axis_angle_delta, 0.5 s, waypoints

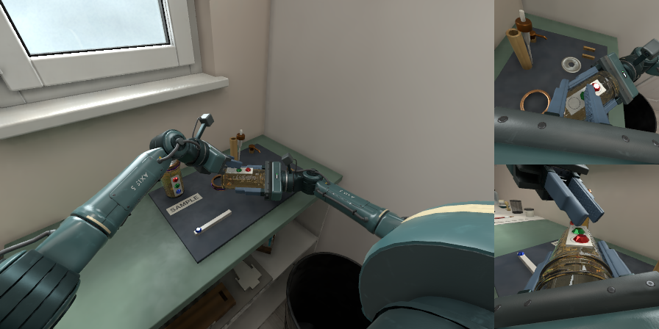R 537 -282 89, 58 81 -2, 78 -55 29, 65. L 556 -271 146, 15 -80 -58, -98 -18 0, 26. Base. Head -31 36. Camera 105 -45 501, 69 -42 -59, -51 -86 0

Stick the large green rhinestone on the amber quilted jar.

right position: 0.0 -0.1 0.0; rotation: 0.90 0.44 0.01 0.4; gripper: 5.8
left position: 0.0 0.0 -0.8; rotation: 0.93 -0.34 -0.10 0.5
